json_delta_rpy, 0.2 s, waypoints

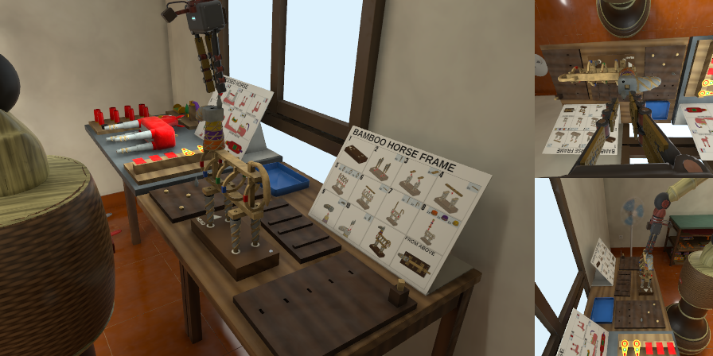R 497 46 1134, 16 -4 -99, -4 100 -5, 22. Base. Camera 109 -818 1320, 48 77 -42, 86 -52 2

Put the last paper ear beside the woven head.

{"arm": {"position": {"x": 3.1, "y": 26.0, "z": 11.8}, "rotation": {"roll": 0.3, "pitch": 0.4, "yaw": 0.0}}, "base": {"forward": 0.0, "left": -0.1, "turn_left": 0.0}}
